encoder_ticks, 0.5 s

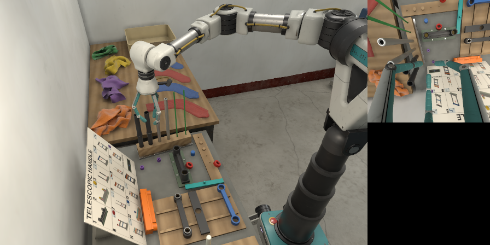R joints 87 37 -95 81 88 -83 -19, 677 -237 267, 2 0 -100, 45 89 1, 38, tips 0 -25 200, 22 13 199, -22 13 199. Torso joints 471. Base. Camera 610 594 951, -6 -76 -65, -100 10 -2
3041,2471,972,2972,3049,1108,1830,38,0,-25,200,22,13,199,-22,13,199,471,0,0,2048

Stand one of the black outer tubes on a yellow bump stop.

3069,2365,985,2655,3089,1060,1632,38,0,-25,200,22,12,200,-22,12,200,472,0,0,2048
